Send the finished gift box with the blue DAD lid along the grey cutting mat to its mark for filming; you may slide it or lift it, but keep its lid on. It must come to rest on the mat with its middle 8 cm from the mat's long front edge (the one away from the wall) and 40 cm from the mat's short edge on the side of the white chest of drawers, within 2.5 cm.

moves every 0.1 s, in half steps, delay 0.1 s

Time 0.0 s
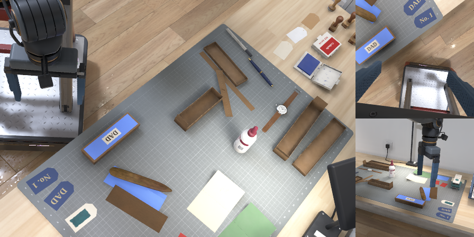C559 R472718373499600501400499493128e425623464

hold
R513506501500508500500
R534514503500520500460
R558528506500530500460
R575540507499536498460
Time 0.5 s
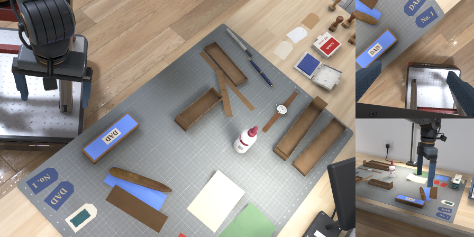C559 R477720373499600501400499503128e426623463

R582552507499538498500
R581558508501536497473
R575566507501536497500
R567570505499538498500
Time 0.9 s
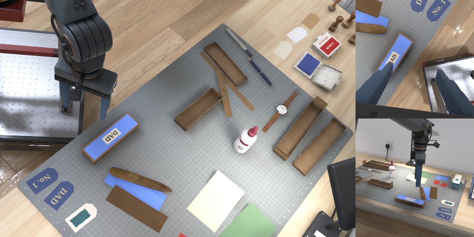C559 R497734375499600501406499535084e437627454

R557572505499538498500
R547572504501536497500
R537564504501532497500
R526550502499528498500
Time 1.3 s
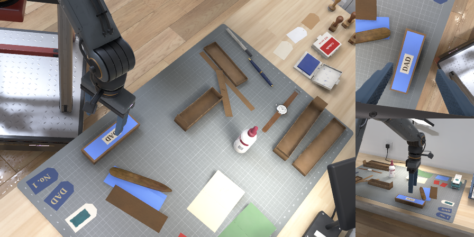C559 R507749376499600501418499557084e444631449

R513530501499520498500
hold
R500502500
hold
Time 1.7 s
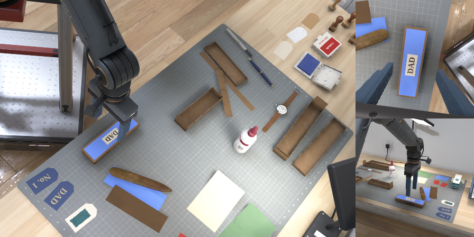C559 R509754376500600500425500566084e447633447

hold
R503514501
R510540500
R512562499
R509570499
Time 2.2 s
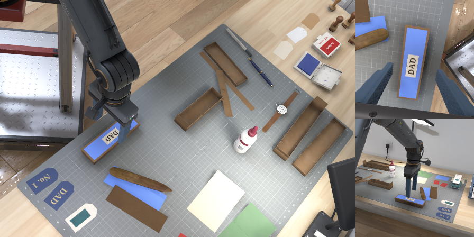C559 R510758376500600500425500566084e449634445

R504560499
R501540502
R500520500
hold
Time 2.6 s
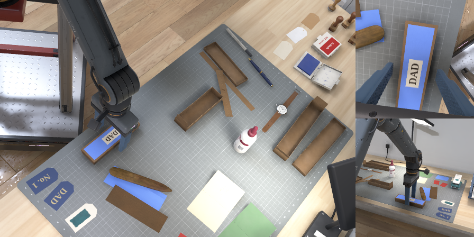C559 R511771376500600500425500566084e454638441

hold
R498498501500500500467
hold
R500500500
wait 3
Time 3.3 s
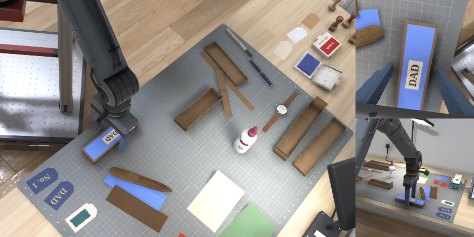C559 R511772376500600500425500566084e454638440

hold
hold
hold
R500500500500500500495
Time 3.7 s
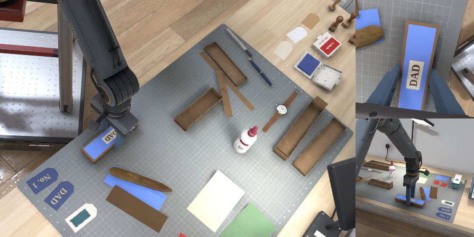C559 R511772376500600500425500566054e454638440

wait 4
R512500514
R528500530
R546500549
R560500563
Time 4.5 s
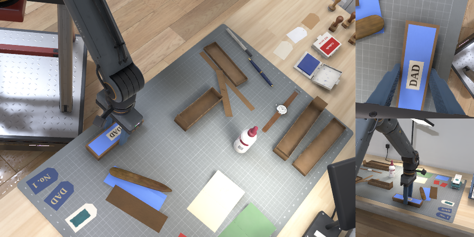C559 R515772381500600500425500566054e455638442

R566500568
R566500568
R565500570
R565500570
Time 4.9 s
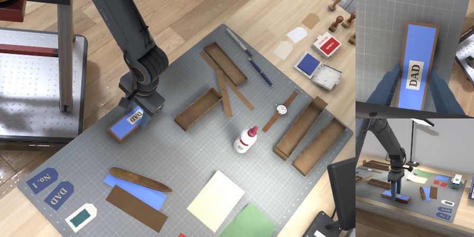C559 R530772396499600500425500566054e461638448

R565500570
R565500570
R560502563
R552502554
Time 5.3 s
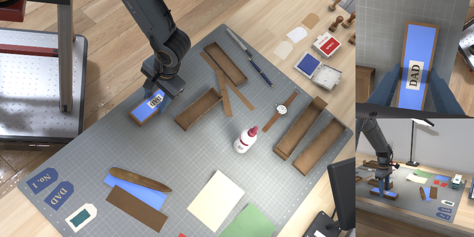C559 R546772413499600499425500566054e469641455

R538500542
R526500528
R513502513
hold
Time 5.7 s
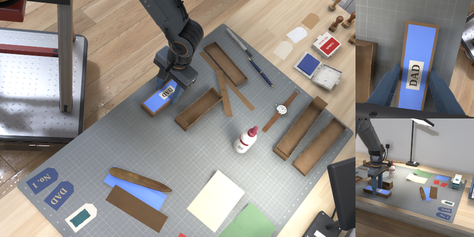C559 R552772419499600499425500566054e472642457

hold
R500500500502500499526
hold
hold
hold
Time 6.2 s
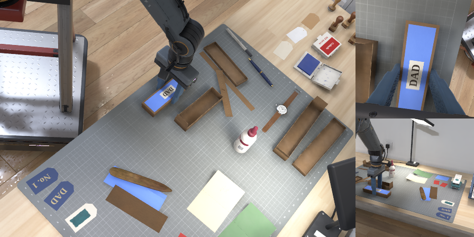C559 R552772419500600500425500566060e472642457

hold
hold
R498496501
R498480501
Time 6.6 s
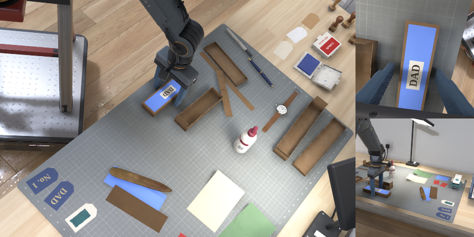C559 R552772420500600500425500566080e472642457

R500458500
R500432500
R500414500
R500406500
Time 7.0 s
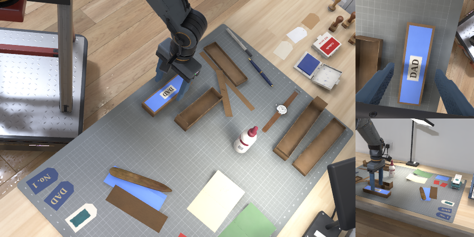C559 R552761420500600500425500566080e469639459

R500410500
R500422500
R500442500
R500468500
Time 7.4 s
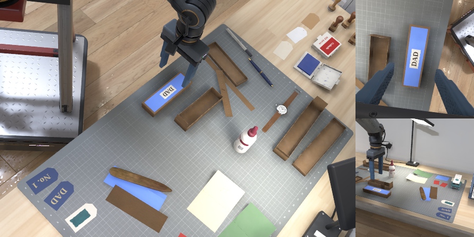C559 R552742420500600500425500566080e462634462

hold
hold
hold
hold
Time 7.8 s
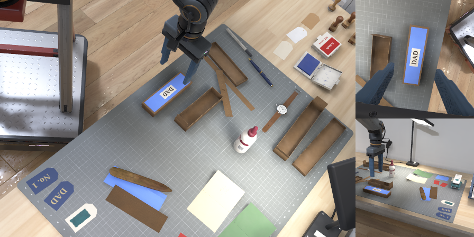C559 R552740419500600500425500566080e461634462

hold
hold
hold
hold
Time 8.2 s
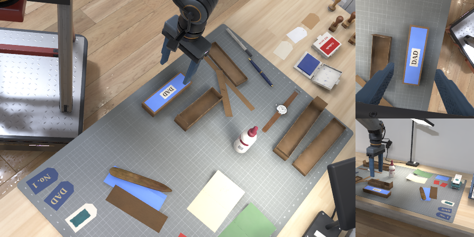C559 R552740419500600500425500566080e461634462

hold
hold
hold
hold
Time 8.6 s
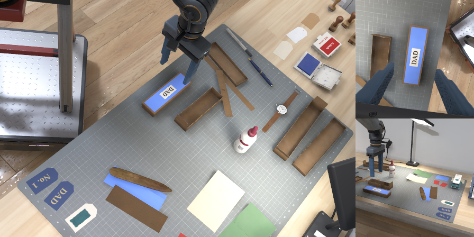C559 R552740419500600500425500566080e461634462

done
